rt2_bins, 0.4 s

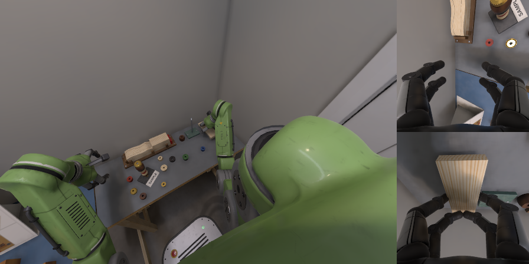R 516 -419 52, 45 -6 -89, 5 100 -4, 50, tips 18 -32 147, 18 34 147, -18 7 140, -18 -8 141. L 502 142 190, 51 -7 -86, -85 6 -52, 70, tips 18 43 146, 18 -43 147, -18 -43 146, -18 43 147. Base. Camera 95 -46 671, 52 -38 -77, -59 -81 0

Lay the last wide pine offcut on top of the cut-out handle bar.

0 119 131 194 127 128 172 185 128 127 128 128 129 128 128 130 129 128 127 129 128 128 128 128 128 128 114 128 128 128 128 128 128 128 128 128 128 128 128 128 128 128
